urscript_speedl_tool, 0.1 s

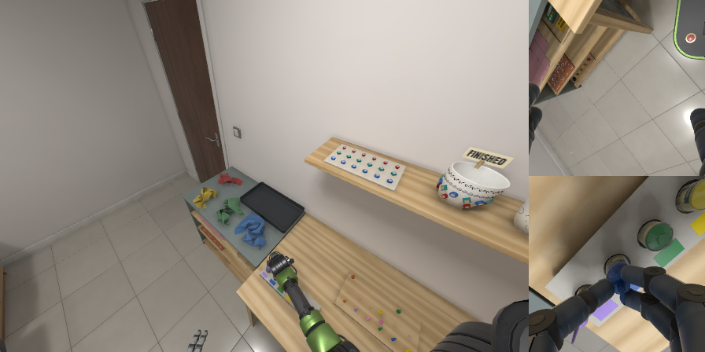R 62 978 373, 4 100 -4, 15 -4 -99, 4, tips 0 -11 144, 12 12 146, -12 9 146. L -217 833 43, 3 88 48, -4 48 -88, 126, tips 0 75 145, 12 -74 147, -12 -74 147. Base. Camera 1845, 0 65 76, 100 0 0

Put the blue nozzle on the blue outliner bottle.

speedl(in_tool([0.003, 0.003, 0.004, -0.06, -0.08, 1.67]), a=5) # right
rq_move(255) # right
set_thumb([0.000, 0.000, 0.000]) # right
set_index([0.000, 0.000, 0.000]) # right
set_middle([0.000, 0.000, 0.000]) # right
speedl(in_tool([0.000, 0.000, 0.000, 0.00, 0.00, 0.00]), a=5) # left
rq_move(0) # left
set_thumb([0.000, 0.000, 0.000]) # left
set_index([0.000, 0.000, 0.000]) # left
set_middle([0.000, 0.000, 0.000]) # left
set_base([0.000, 0.000, 0.00])
